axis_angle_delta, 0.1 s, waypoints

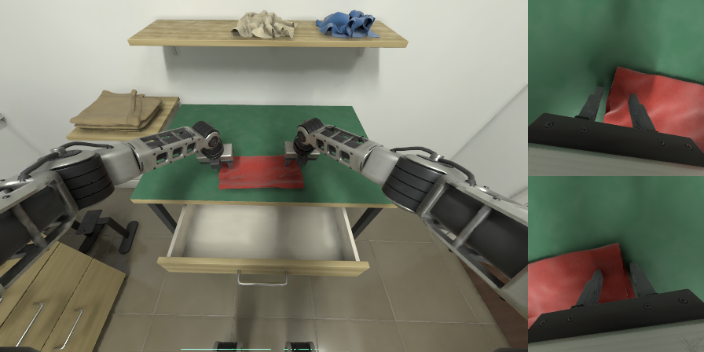R 626 -115 816, 32 7 -95, 3 -100 -6, 48. L 613 153 816, 33 -4 -94, 4 -100 6, 45. Base. Head 0 50. Camera 116 0 1349, 64 0 -77, 0 -100 0

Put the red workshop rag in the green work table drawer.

right position: 0.0 0.0 -0.2; rotation: 0.75 -0.06 0.65 0.9; gripper: 4.9
left position: 0.0 0.0 -0.2; rotation: -0.16 -0.99 0.05 0.5; gripper: 4.6
base: 0.0 0.0 0.0
head: 0.0 -0.6
